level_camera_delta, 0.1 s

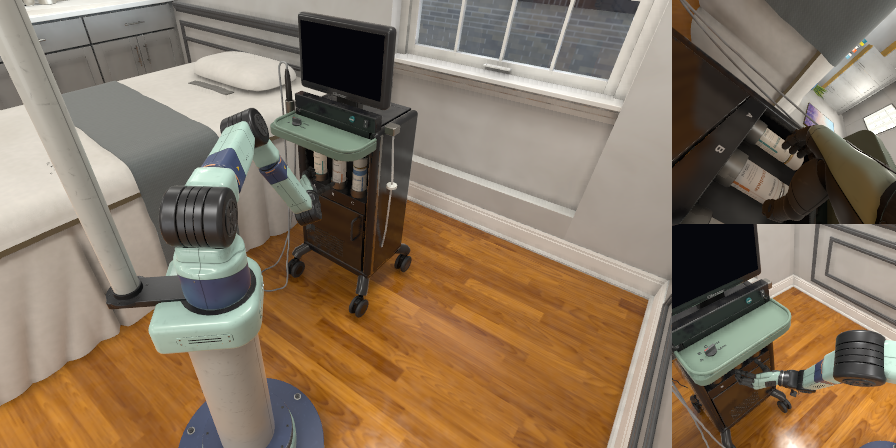R -52 821 1336, 63 0 78, -78 0 63, 76, tips 15 2 124, 21 92 126, 4 93 125, -12 93 122, -27 94 107. Camera 1449, 0 61 79, 100 0 0

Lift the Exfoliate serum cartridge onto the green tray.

R515497520500500500499t500500500i500500500m500500500r500500500l500500500
